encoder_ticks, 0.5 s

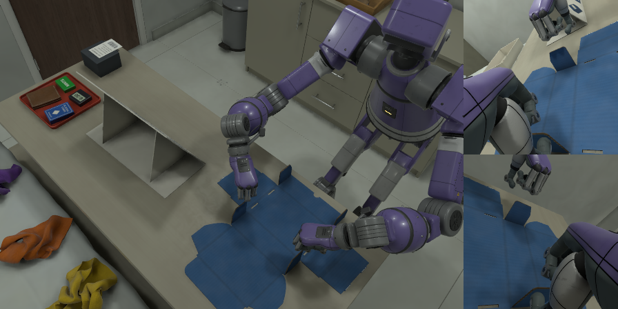R joints 70 24 -22 88 64 -79 -35, 593 -108 88, 10 14 -99, 49 85 17, 5, tips 16 19 106, 20 35 72, 6 44 75, -10 40 66. L joints 71 27 -24 88 67 -77 -34, 592 114 88, 9 -14 -99, -49 86 -17, 5, tips 16 -19 106, 20 -35 72, 6 -43 75, -10 -40 66. Torso joints 388. Base. Camera 1121 340 1121, -45 -45 -77, -73 69 3
2847,2326,1801,3049,2777,1148,1653,5,16,19,106,20,35,72,6,44,75,-10,40,66,2855,2355,1774,3051,2806,1167,1659,5,16,-19,106,20,-35,72,6,-43,75,-10,-40,66,388,0,0,2048

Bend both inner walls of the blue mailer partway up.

2813,2452,1827,3028,2920,1019,1437,5,16,18,106,20,36,73,6,44,74,-10,40,66,2821,2477,1801,3025,2949,1039,1434,5,17,-19,106,20,-35,72,6,-43,75,-10,-40,65,388,0,0,2048
